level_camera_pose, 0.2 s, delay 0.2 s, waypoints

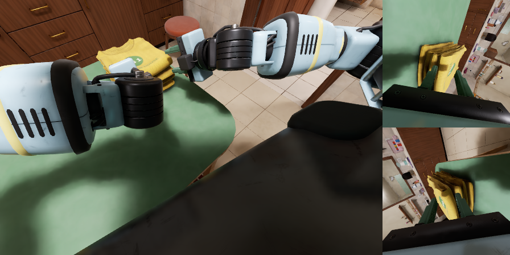R -53 291 415, -67 49 56, 31 87 -39, 44. L -164 291 330, -41 48 78, -31 -87 38, 43. Base. Head -30 58. Camera 395, 0 85 53, 100 0 0
R487573354433549556531587461044 L459573332459548578469413538043 B500500500 E500500

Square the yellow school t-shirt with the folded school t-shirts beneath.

R485575355430542558527590466044 L458575334457541580473409532042 E501500
